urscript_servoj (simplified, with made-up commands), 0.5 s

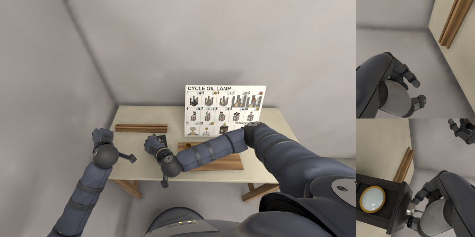R joints 51 23 -101 112 -17 -74 27, 469 4 121, 74 -32 -59, 41 91 2, 10, tips 14 29 124, 15 63 125, 7 45 63, -10 43 56, -22 42 51. L joints 5 21 -27 120 -29 -81 3, 495 256 158, 24 66 -71, -97 24 -11, 6, tips 15 -32 124, 15 -63 125, 6 -43 74, -10 -41 66, -22 -39 59. Torso joints 842. Camera 120 -18 708, 62 -14 -78, -22 -97 0
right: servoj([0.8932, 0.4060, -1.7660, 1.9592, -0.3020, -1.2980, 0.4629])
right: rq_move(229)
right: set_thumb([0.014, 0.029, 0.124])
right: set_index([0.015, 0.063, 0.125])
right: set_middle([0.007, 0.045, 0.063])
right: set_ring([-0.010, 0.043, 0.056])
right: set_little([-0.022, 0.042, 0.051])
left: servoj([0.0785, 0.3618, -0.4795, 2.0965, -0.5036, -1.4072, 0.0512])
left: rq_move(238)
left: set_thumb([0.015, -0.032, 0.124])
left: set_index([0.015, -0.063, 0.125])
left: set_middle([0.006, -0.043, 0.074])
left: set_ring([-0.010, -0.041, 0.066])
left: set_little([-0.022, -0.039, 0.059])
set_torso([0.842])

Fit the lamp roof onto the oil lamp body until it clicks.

right: servoj([0.9090, 0.4044, -1.7784, 1.9509, -0.2666, -1.2909, 0.4657])
right: rq_move(255)
right: set_thumb([0.018, 0.057, 0.113])
right: set_index([0.020, 0.037, 0.114])
right: set_ring([-0.011, 0.043, 0.056])
left: servoj([0.1145, 0.3541, -0.4712, 2.1043, -0.4796, -1.4383, 0.0187])
left: set_index([0.015, -0.062, 0.125])
left: set_ring([-0.010, -0.041, 0.065])
